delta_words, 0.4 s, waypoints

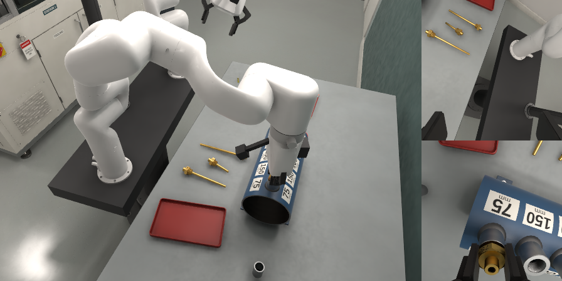R 166 610 450, 0 100 0, 1 0 100, 26. L 24 447 914, -37 80 -47, -91 -41 3, 89. Camera 818, 0 73 68, 100 0 0

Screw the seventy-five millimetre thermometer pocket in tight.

R left 1 near 1 tipaway 0 open 14 L right 0
